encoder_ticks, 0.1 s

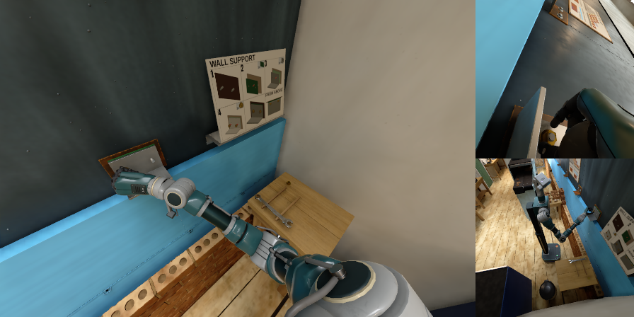R joints 27 12 -30 102 48 -24 -95, 646 72 1154, 98 16 -7, -14 95 27, 14, tips 19 26 124, 15 66 125, 7 44 65, -10 42 56, -22 41 51. Torso joints 810. Base. Head -32 40. Camera 125 -47 1541, 65 -40 -64, -53 -85 0
2358,2184,1707,3203,2599,1779,971,14,19,26,124,15,66,125,7,44,65,-10,42,56,-22,41,51,810,0,0,2048,1685,2503

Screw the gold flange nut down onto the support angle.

2458,2234,1641,3231,2484,1564,936,16,16,25,124,15,68,126,7,44,72,-10,41,60,-21,40,54,811,0,0,2048,1686,2503
